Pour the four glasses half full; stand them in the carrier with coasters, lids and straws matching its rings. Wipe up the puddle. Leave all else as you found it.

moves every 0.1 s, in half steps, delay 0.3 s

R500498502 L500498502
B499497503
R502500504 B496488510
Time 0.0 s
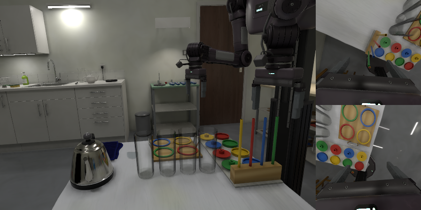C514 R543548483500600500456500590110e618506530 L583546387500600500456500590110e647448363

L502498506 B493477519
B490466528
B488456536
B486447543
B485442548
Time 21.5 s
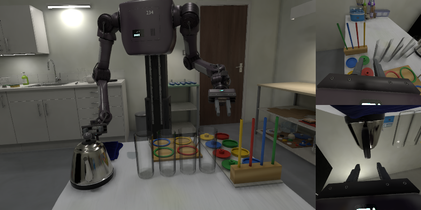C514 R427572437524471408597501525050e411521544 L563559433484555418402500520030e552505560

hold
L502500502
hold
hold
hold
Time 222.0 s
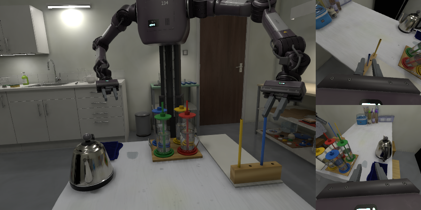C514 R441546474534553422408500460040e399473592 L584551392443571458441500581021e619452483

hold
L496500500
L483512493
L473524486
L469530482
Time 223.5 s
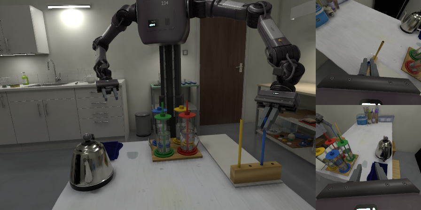C514 R441546474534553422408500460040e399473593 L577558387443571459441500581007e612458477

L498452502
L498406502
L500386504
L498388506
L496390506500502500500
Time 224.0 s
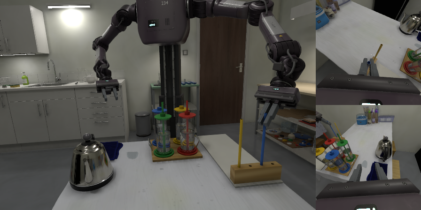C514 R441546474534553422408500460040e399473593 L577552387443571458441500581007e614456478

L491394509500504500500
L475400522500510500500
L458408537500516500500
L443420552500520500500
L432434563500524502500
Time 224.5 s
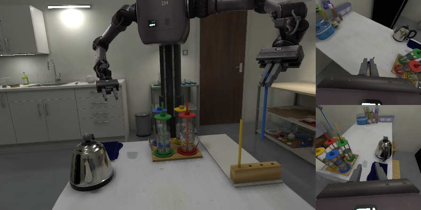C514 R441546474534553422408500460040e399473593 L575522389442571459443500582007e624442487

L427444569500528502500
L425450569500528500500
L423458572500528500500
L423464574500526500500
L421472576500524500500
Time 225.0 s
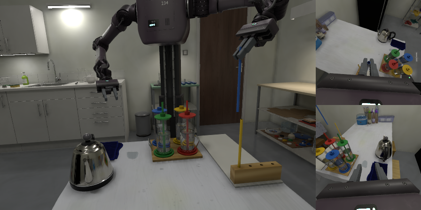C514 R441546474534553422408500460040e399473592 L559503405435571473462500592007e629436494

L419480578502522502500
L419488578502520502500e497494492
L419494578500518500500
L419496576500518500500
L419500578500518500500
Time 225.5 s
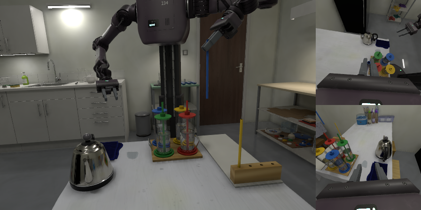C514 R440546474534553422408500460040e399473592 L538496425430571488483500599007e629435495

L421498576500518500500
L421498576500518500500
L421500578500516502500e477502455
L423502578500516502500
L427508571500516500500
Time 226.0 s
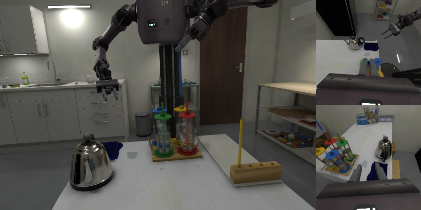C514 R440546474534553422408500460040e399473592 L515495446430571500500500600007e627436490

L434518565500514500500
L459534541500510500500
L483546519
L498532506
L504510504
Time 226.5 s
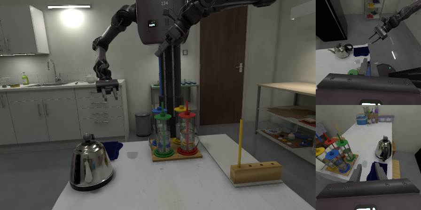C514 R440546474534553422408500460040e399473592 L496499465430571510515500599007e617438477

hold
hold
L500500502
hold
hold
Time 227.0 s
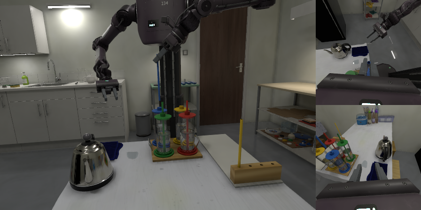C514 R440546474534553422408500460040e399473593 L495504466430571511516500599007e615441475

hold
hold
hold
L502498502
L504500502
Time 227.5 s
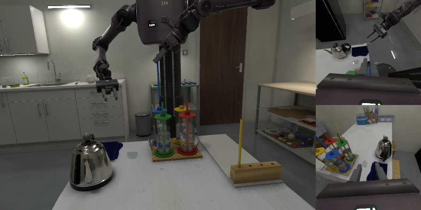C514 R440546474534553422408500460040e399473592 L495504466430571511516500599007e615441475

hold
hold
hold
L500518500
L498536498
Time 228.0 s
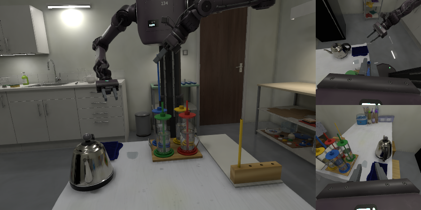C514 R440546474534553422408500460040e399473593 L495505466430571511516500599007e615441475

L498534498
L500526502
L500522502
L502520502
L502512502
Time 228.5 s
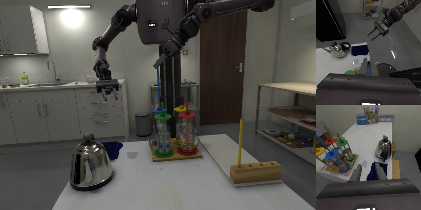C514 R440546474534553422408500460040e399473593 L494511465430571511516500599007e614443474

hold
hold
hold
L500524502
L500552502
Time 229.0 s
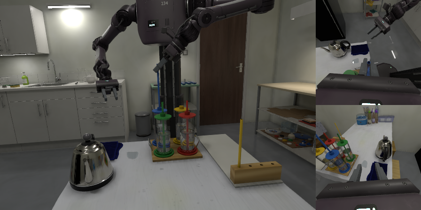C514 R440546474534553422408500460040e399473593 L494515465430571511516500599007e614445474

L502578502e483526491
L502592502e479532489
L502600502e475540490
L502598502e473542492
L502582502e476536494
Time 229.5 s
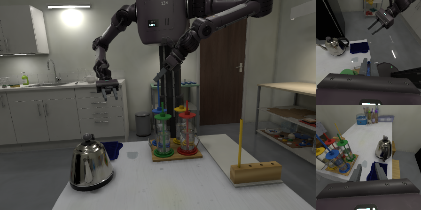C514 R440546474534553422408500460040e399473592 L494528465430571511516500599007e611449473

L502564504e480528495
L502540502
L502522502
hold
L502502502
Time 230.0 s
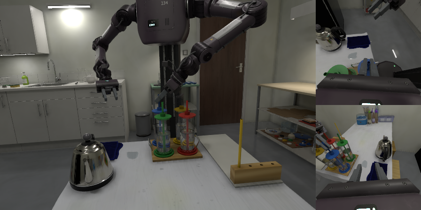C514 R440546474534553422408500460040e399473592 L494551466430571511516500599007e605459471

hold
hold
L500498502500500500514
hold
hold
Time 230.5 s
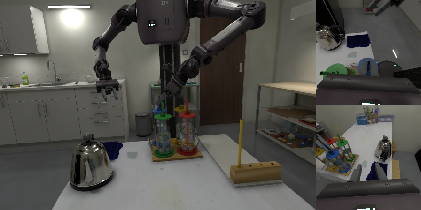C514 R440546474534553422408500460040e399473592 L494553465430571511516500599007e604460471

L502498502
hold
hold
L504492502
L522456498
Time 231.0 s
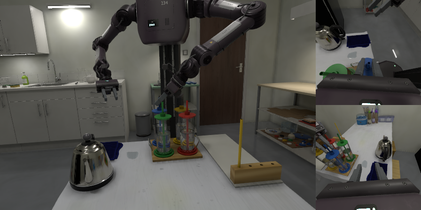C514 R440546474534553422408500460040e399473592 L494553465430571511516500599021e604460471

L543422491
L562426474500494500500
L571446453500486500500
L576468435500478502500
L577486422500474502500
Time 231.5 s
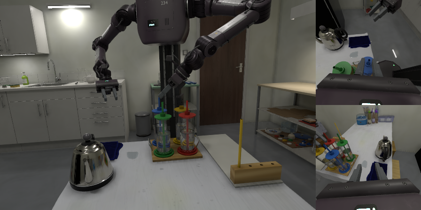C514 R440546474534553422408500460040e399473592 L501542463430571510515500599021e610454474

L579494420500474500500
L579494418500474500500
L579498420500474500500
L579502420500474500500
L581508422500474500500e504490504
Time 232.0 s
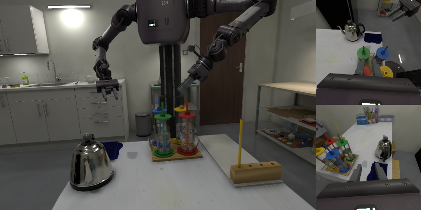C514 R440546474534553422408500460040e399473592 L522535444429571495493500600021e622446485

L579510420500474500500
L579512420498472500500
L579518422500472498500
L579520422500474498500
L577524424498474500500
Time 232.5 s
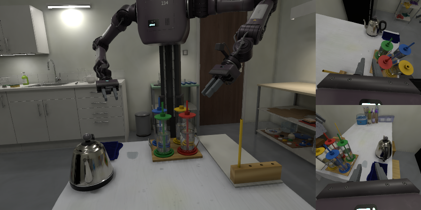C514 R440546474534553422408500460040e399473592 L543537420433571478468499595021e625443488

L573528423498474500500
L565530423500476500500
L528536440500484500500
L495538460
L485524481
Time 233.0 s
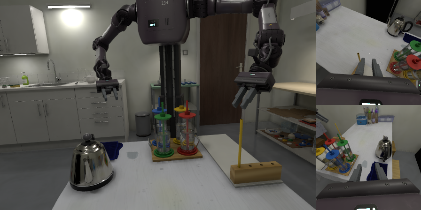C514 R441546474534553422408500460040e399473592 L563543400440571463448500585021e622447485

L492506497498498498500
hold
hold
hold
hold
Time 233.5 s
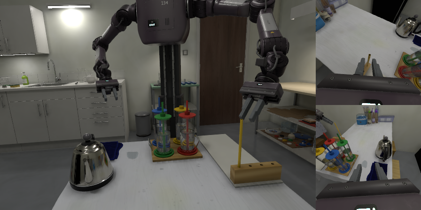C514 R440546474534553422408500460040e399473593 L565551390443571458441500581021e616453479

L498500500
hold
L496500502
L486510495
L473524486
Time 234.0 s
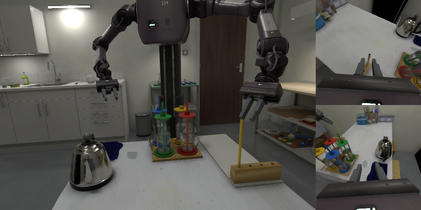C514 R441546474534553422408500460040e399473592 L565551390443571458441500581021e616453479

L469530480
L473528482500500500486
L483516489
L494506498
hold
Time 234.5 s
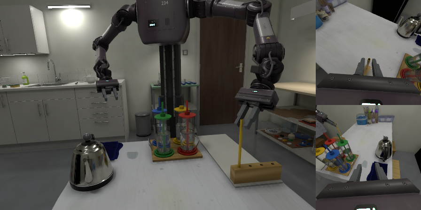C514 R441546474534553422408500460040e399473593 L560556387443571459441500581021e611457476

hold
hold
hold
hold
hold
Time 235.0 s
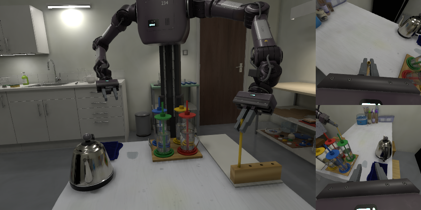C514 R441546474534553422408500460040e399472593 L558558386443571458441500581007e608460474

hold
hold
L498498502
L498496502
hold
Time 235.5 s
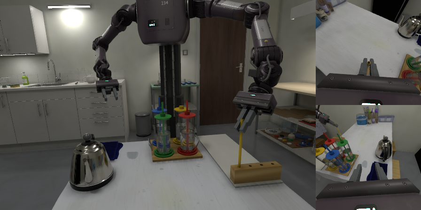C514 R440546474534553422408500460040e399473593 L558559385443571459441500581007e608460474

hold
hold
L498452502e518468503
L498408502e537442511
L502390504e539440515
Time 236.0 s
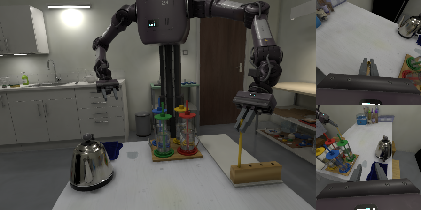C514 R440546474534553422408500460040e399473593 L558558385443571458441500581007e608460474

L501392508
L493392515500504500500
L486396525500510500500
L477408546500516500500
L468418564500522500500
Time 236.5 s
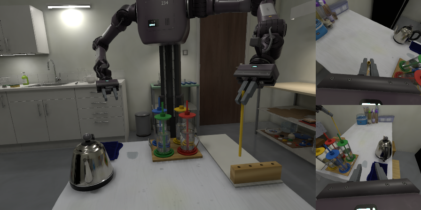C514 R441546474534553422408500460040e399472593 L558534386443571458441500581007e617447478

L463432579502526500500
L458440587500530502500
L456450593500530502500
L454456595500530500500
L453466598500530500500
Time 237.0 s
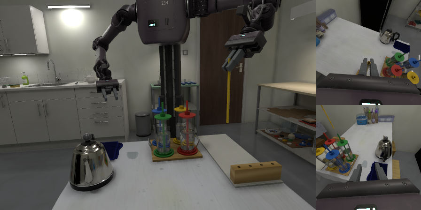C514 R441546474534553422408500460040e399473592 L550511402436571470457500590007e625438488

L453474600500528500500
L453482602502526502500
L453490603502526502500
L453494603500526500500
L455498601500524500500
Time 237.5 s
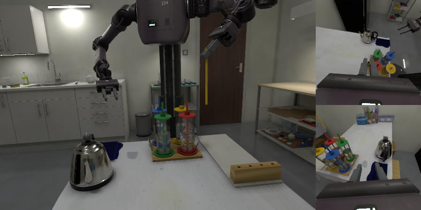C514 R440546474534553422408500460040e399473592 L538502428431571488483501599007e630435497

L455500601500524500500
L457502599500522500500
L464512587500520500500
L471520570502516500500
L483514539
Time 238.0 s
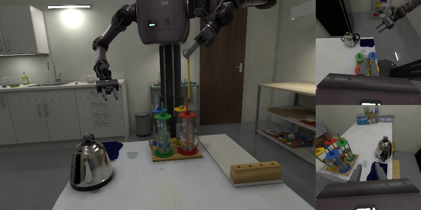C514 R440546474534553422408500460040e399473592 L526501456430571504506501600007e632435501

L495504512500504502500
hold
L502498502500500500500
hold
hold
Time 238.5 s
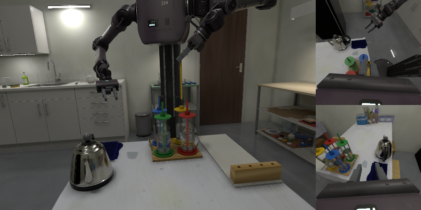C514 R440546474534553422408500460040e399473592 L521504468430571511516500599007e631435500

hold
L498520502
L498538502
L500536502
L500524500
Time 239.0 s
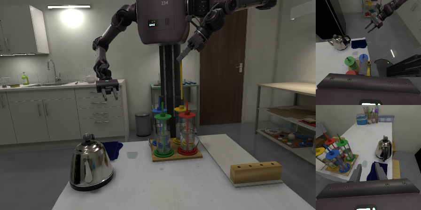C514 R440546474534553422408500460040e399473592 L521505468430571511516500599007e631435500

L500522502
L500522502
hold
L500502502
hold
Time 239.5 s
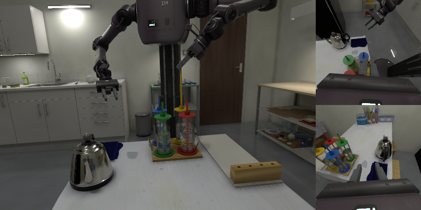C514 R440546474534553422408500460040e399473592 L520514468430571511516500599007e630437497

hold
hold
L500524502
L500554502
L502578502
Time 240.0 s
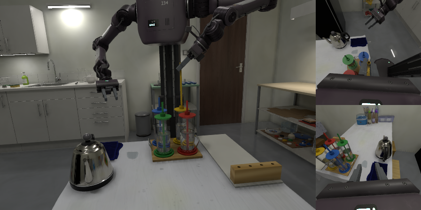C514 R440546474534553422408500460040e399473592 L520515468430571511516500599007e630438496

L502592502
L502600504
L502598502
L500582502
L500564504
